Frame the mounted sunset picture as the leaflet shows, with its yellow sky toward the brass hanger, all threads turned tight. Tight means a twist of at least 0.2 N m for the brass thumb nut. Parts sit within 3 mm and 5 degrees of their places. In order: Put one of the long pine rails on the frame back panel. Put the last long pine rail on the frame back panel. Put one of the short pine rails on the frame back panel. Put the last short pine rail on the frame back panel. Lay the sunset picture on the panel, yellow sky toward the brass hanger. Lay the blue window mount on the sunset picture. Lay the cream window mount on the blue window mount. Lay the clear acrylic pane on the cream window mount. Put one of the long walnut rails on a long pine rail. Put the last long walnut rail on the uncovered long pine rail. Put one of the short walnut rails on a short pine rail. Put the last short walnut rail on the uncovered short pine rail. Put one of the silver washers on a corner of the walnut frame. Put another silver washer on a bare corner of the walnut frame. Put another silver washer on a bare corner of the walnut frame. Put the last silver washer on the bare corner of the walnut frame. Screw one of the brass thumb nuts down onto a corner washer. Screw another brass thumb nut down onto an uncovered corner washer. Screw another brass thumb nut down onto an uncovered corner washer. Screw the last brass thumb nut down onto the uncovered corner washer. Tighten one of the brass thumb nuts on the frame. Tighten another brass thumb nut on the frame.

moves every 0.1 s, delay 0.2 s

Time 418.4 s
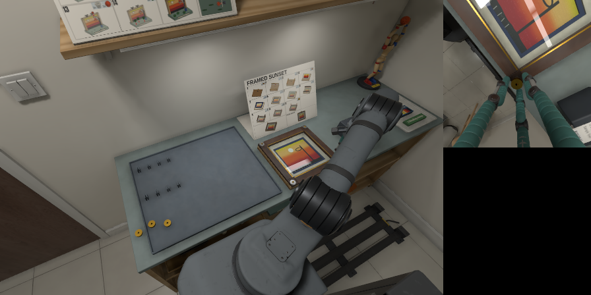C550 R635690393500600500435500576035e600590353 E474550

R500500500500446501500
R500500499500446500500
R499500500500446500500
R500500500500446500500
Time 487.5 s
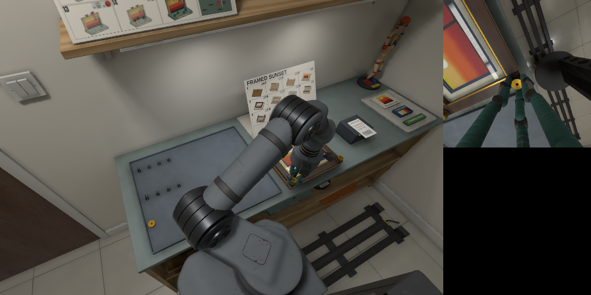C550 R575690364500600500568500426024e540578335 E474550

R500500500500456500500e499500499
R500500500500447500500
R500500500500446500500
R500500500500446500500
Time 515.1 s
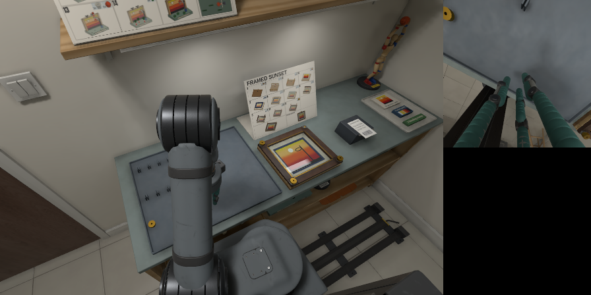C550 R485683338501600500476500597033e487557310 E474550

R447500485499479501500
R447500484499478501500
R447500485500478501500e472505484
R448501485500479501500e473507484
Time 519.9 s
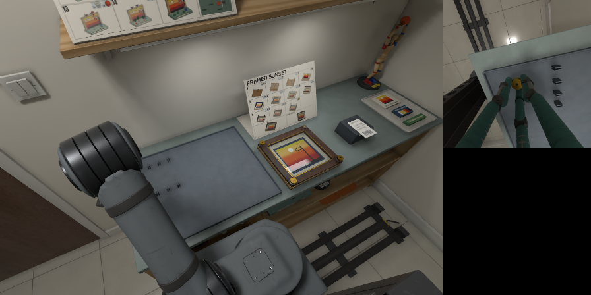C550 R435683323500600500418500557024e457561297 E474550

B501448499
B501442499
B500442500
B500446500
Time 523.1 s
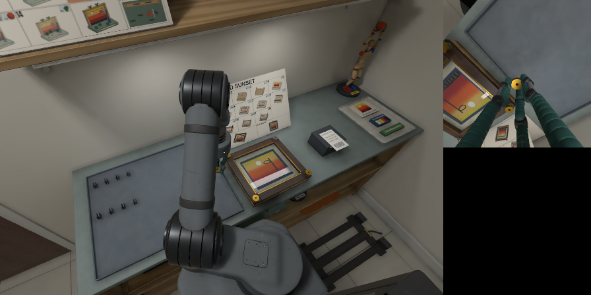C550 R499683374500600499415500447024e494563338 E474550

R541500534501478499500
R541500535501478500500
R542499535501478500500
R542500534501478500500
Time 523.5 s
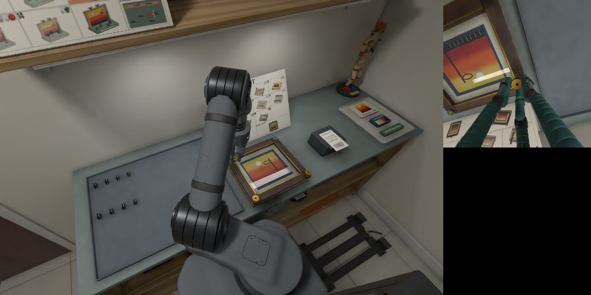C550 R517683389500600500438500422024e505568349 E474550

R542500534501478500500
R542500534501478500500
R542500534501478500500
R541500534501478500500
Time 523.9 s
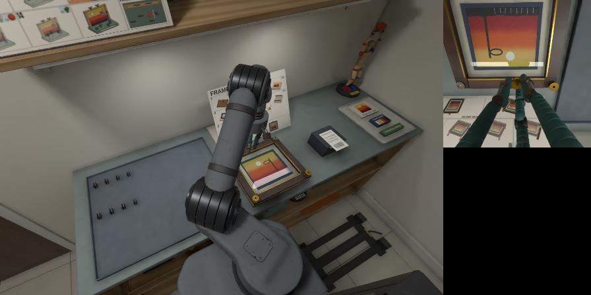C550 R536683404500600499467499406024e518573361 E474550

R541500534501478500500e532523522
R540501533501479500500
R531504526502483500500
R521507518502489500500
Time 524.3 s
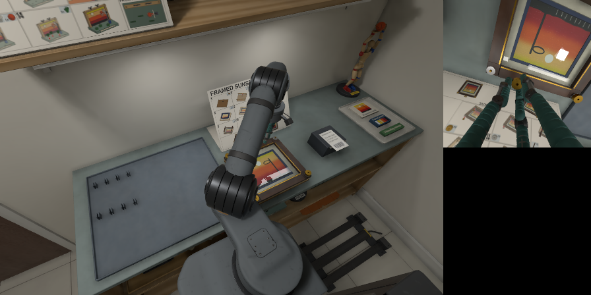C550 R554683419500600499500499400024e533582372 E474550

R510505509501495499500
R502502503501498499500
hold
hold
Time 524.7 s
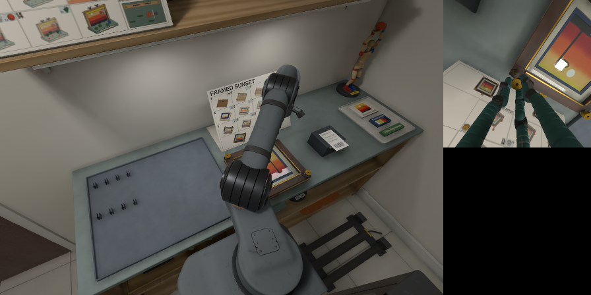C550 R564685427500600499518499402024e542590377 E474550

hold
hold
hold
hold
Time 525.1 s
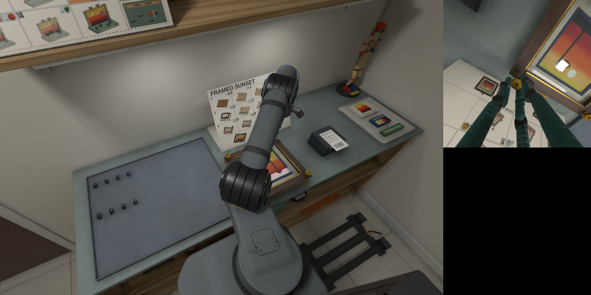C550 R564685427500600500519500402024e542589377 E474550

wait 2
R507504498
R513508496
R511508497
R504506500
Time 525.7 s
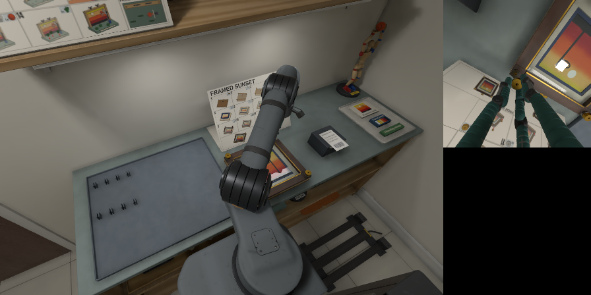C550 R565686427501600500519500402024e543590377 E474550

R500505501
R499505500
hold
R501501500500504500500
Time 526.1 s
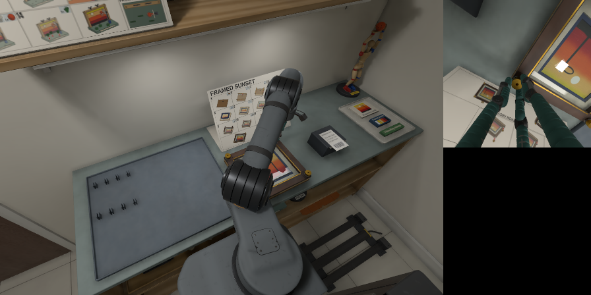C550 R568689426500600500519500402024e545592377 E474550

R501501500500523500500
R501501500500543500500
R501500500500553500500
R501500500500555500500e496511498
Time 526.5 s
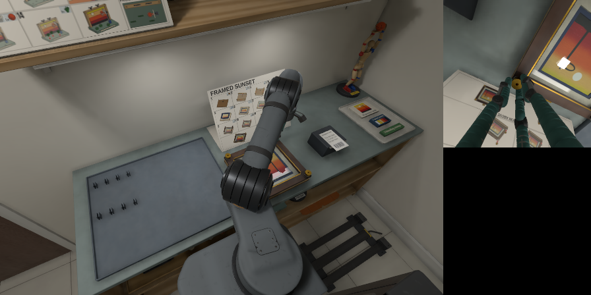C550 R568690426500600500504500400024e544593377 E474550

R501500500500554500500
R500500500501554500500
R501500500501555500500
R501500500500555500500
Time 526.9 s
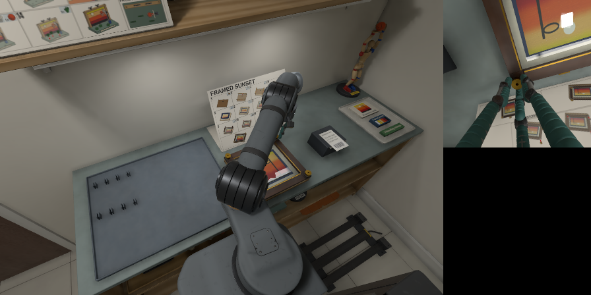C550 R568690426500600500430500428024e543596376 E474550

R501500500500554500500
R501500500501554500500e497510497
R500500500501555500500
R500500500500555500500
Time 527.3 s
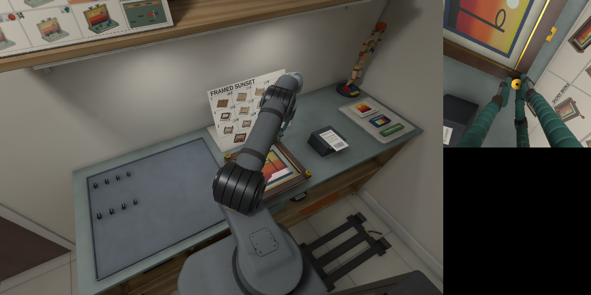C550 R568690426500600500400500503024e542599376 E474550

R500500500501554500500
R501500500501554500500e498511498
R501500500500555500500
R500500500500555500500
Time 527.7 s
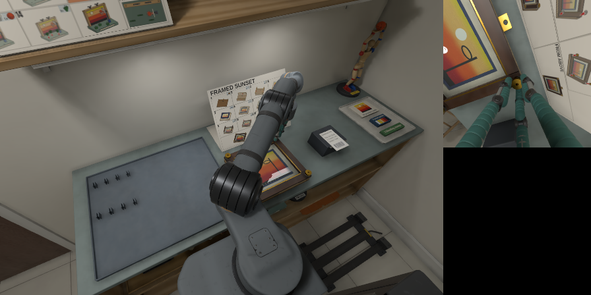C550 R568689426500600500434500576024e541602375 E474550

R500500500500554500500
R500500500500554500500
R500500500500554500500e498512499
R500500500500554500500
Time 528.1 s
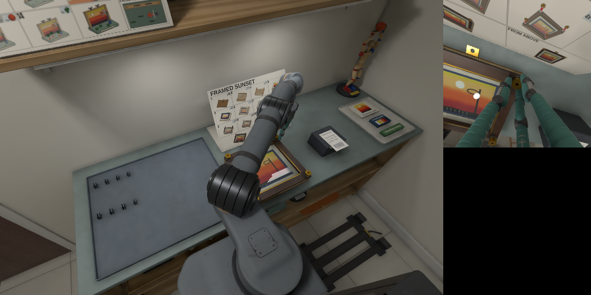C550 R568690426500600500512500599024e540607375 E474550

R500500500500555500500
R500500500500555500500
R500500500500554500500e499503499
R500500500500554500500
